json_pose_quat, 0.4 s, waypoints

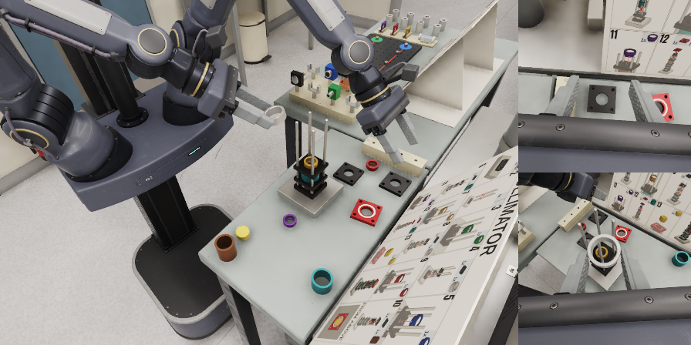R 434 108 248, 55 58 -61, 73 -68 0, 39. L 607 333 116, 65 7 -76, 10 -99 0, 61. Base. Camera 834 -220 630, -56 41 -72, 67 74 -9
{"right": {"position": [0.434, 0.108, 0.248], "rotation": [0.175, -0.822, -0.356, -0.408], "gripper": 0.039}, "left": {"position": [0.607, 0.333, 0.116], "rotation": [0.019, -0.936, -0.049, -0.348], "gripper": 0.061}, "base": [0.000, 0.000, 0.000]}

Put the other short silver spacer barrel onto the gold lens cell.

{"right": {"position": [0.470, 0.162, 0.239], "rotation": [0.182, -0.816, -0.371, -0.404], "gripper": 0.037}, "left": {"rotation": [0.019, -0.936, -0.048, -0.349]}}
